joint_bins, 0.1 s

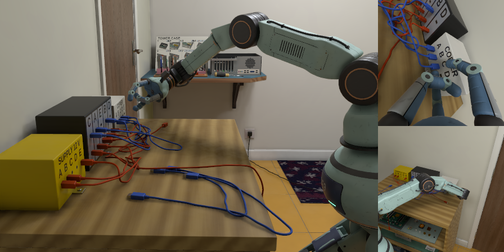R joints 42 57 57 79 82 -50, 619 -268 909, 63 70 -34, 78 -56 29, 28, tips 0 28 102, 18 9 146, -16 -5 141. Torso joints 185. Base. Camera 405 944 1160, 2 -96 -26, -100 -2 -1

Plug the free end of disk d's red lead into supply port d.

124 118 130 106 116 131 50 128 128 128 128 128 128 128 128 128 128 128 128 128
